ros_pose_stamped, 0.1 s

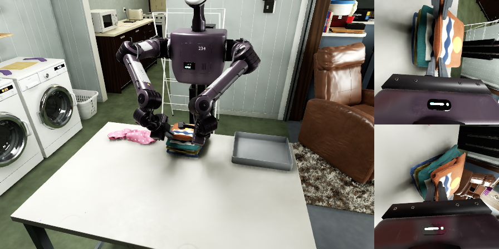R 474 -52 898, -58 34 -74, -78 2 63, 7. L 476 62 898, -60 -34 -73, -78 3 63, 7. Base. Camera 1385 239 1513, -84 -20 -51, -22 98 -1
right_pose: {position: {x: 0.4737, y: -0.0517, z: 0.8984}, orientation: {x: 0.608, y: -0.706, z: -0.344, w: 0.117}}
right_gripper: {position: 0.0073}
left_pose: {position: {x: 0.4761, y: 0.0619, z: 0.8981}, orientation: {x: 0.688, y: -0.625, z: -0.116, w: 0.350}}
left_gripper: {position: 0.0066}
base: {forward: 0.0000, left: 0.0000, turn_left: 0.000}

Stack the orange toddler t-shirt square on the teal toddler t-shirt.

right_pose: {position: {x: 0.4741, y: -0.0517, z: 0.8983}, orientation: {x: 0.608, y: -0.706, z: -0.344, w: 0.118}}
right_gripper: {position: 0.0059}
left_pose: {position: {x: 0.4759, y: 0.0626, z: 0.8977}, orientation: {x: 0.688, y: -0.625, z: -0.117, w: 0.351}}
left_gripper: {position: 0.0061}
base: {forward: 0.0001, left: 0.0000, turn_left: 0.000}
